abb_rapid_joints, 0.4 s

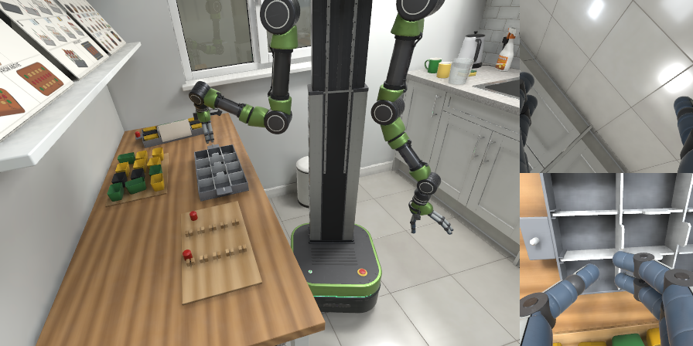R joints 100 -1 116 -28 -94 -131, -19 -592 984, 10 4 -99, 91 40 11, 13, tips 0 -15 146, 12 14 146, -12 15 147. L joints 55 -14 56 0 -52 0, 196 383 596, 29 41 -87, -50 -71 -50, 126, tips 0 75 145, 12 -74 147, -12 -74 147. Torso joints 736. Base. Camera 1184 -177 1539, -84 -13 -53, -10 99 -10
T_ROB_R: MoveAbsJ [99.6,-0.8,115.9,-27.8,-94.4,-130.6], vmax, fine, tool0;
T_ROB_R: g_MoveTo 12.9;
T_ROB_R: Set_thumb [0.0,-15.4,145.9];
T_ROB_R: Set_index [11.5,14.4,146.4];
T_ROB_R: Set_middle [-11.5,14.7,146.8];
T_ROB_L: MoveAbsJ [54.9,-14.0,55.9,0.1,-51.9,0.1], vmax, fine, tool0;
T_ROB_L: g_MoveTo 126.1;
T_ROB_L: Set_thumb [0.0,75.2,145.4];
T_ROB_L: Set_index [11.5,-74.1,146.5];
T_ROB_L: Set_middle [-11.5,-74.1,146.5];
Set_torso [735.5];
Set_base [0.0,0.0,0.0];

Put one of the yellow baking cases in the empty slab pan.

T_ROB_R: MoveAbsJ [99.1,-0.9,116.0,-28.1,-94.6,-130.3], vmax, fine, tool0;
T_ROB_R: g_MoveTo 12.6;
T_ROB_R: Set_thumb [0.0,-15.3,145.9];
T_ROB_R: Set_index [11.5,14.0,146.4];
T_ROB_R: Set_middle [-11.5,14.8,146.8];
T_ROB_L: MoveAbsJ [54.2,-13.7,55.6,0.1,-51.9,0.7], vmax, fine, tool0;
Set_base [-99.7,-43.9,6.4];
